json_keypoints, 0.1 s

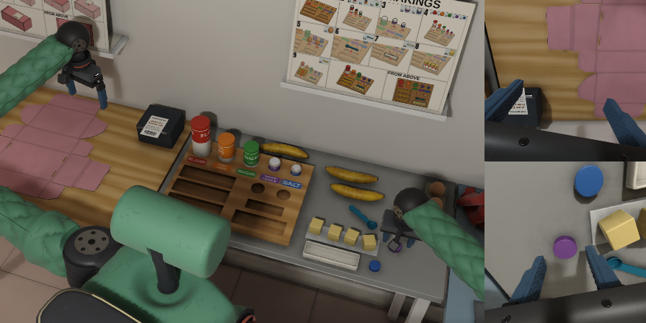R 632 -323 44, 20 5 -98, -25 97 0, 54. L 480 617 243, 0 0 -100, 0 100 0, 110. Camera -393 -442 1359, 58 35 -73, 52 -85 1
{"right": {"points": [608.5, -328.9, 161.5, 641.7, -358.6, 44.0, 622.8, -286.6, 44.0]}, "left": {"points": [480.7, 616.3, 363.4, 480.4, 681.6, 243.6, 480.4, 551.6, 243.3]}}

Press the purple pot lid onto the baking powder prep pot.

{"right": {"points": [609.0, -328.9, 156.5, 642.2, -358.7, 39.0, 623.3, -286.7, 39.0]}, "left": {"points": [480.7, 616.5, 363.4, 480.4, 681.7, 243.5, 480.5, 551.7, 243.2]}}
